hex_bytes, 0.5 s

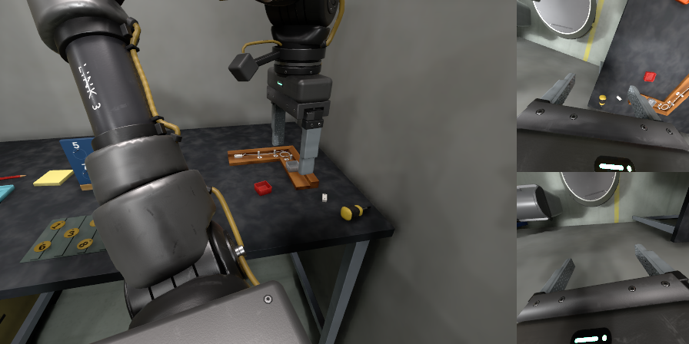R 302 133 60, 0 100 0, -35 0 94, 110. L 53 176 352, 0 100 0, -32 0 95, 95. Camera 420, 0 53 85, 100 0 0

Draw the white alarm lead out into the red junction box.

800800800800800800000601CC79EA804800B5E512
